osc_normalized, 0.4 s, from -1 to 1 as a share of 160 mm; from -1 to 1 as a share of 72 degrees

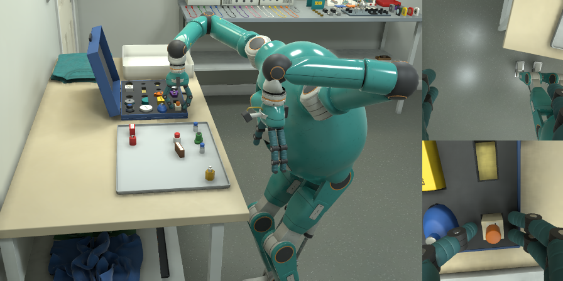R 384 -308 42, -2 -1 -100, -98 18 2, 36, tips 0 -27 146, 12 26 147, -12 26 146. L 325 425 211, 1 0 -100, 0 -100 0, 126, tips 0 75 145, 12 -74 147, -12 -74 147. Base. Camera 825 1433 827, -28 -84 -46, -95 30 4

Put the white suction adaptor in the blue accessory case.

[0.024, 0.087, 0.159, 0.000, 0.001, 0.083, 0.42, 0.000, 0.000, 0.000, 0.000, 0.000, 0.000, 0.000, 0.000, 0.000, 0.000, 0.000, 0.000, 0.000, 0.000, 0.000, -1.00, 0.000, 0.000, 0.000, 0.000, 0.000, 0.000, 0.000, 0.000, 0.000, 0.000, 0.000, 0.000]
